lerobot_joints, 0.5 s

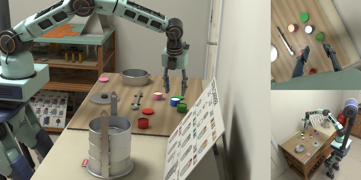R joints 12 55 24 60 -5 64 -73, 687 70 974, 5 26 -96, 97 -23 -1, 57. Torso joints 387. Base. Camera 748 -1457 1552, -14 92 -36, 99 16 2
{"j1.pos": 12.2, "j2.pos": 55.2, "j3.pos": 24.3, "j4.pos": 60.1, "j5.pos": -5.2, "j6.pos": 63.9, "j7.pos": -72.8, "grip.pos": 42, "t1.pos": 387.3, "forward.pos": 0.0, "left.pos": 0.0, "turn_left.pos": 0.0}

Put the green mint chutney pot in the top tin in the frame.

{"j1.pos": 6.9, "j2.pos": 61.4, "j3.pos": 23.6, "j4.pos": 49.0, "j5.pos": -6.0, "j6.pos": 67.2, "j7.pos": -70.5, "grip.pos": 42, "t1.pos": 387.4, "forward.pos": -0.1, "left.pos": 0.0, "turn_left.pos": 0.0}
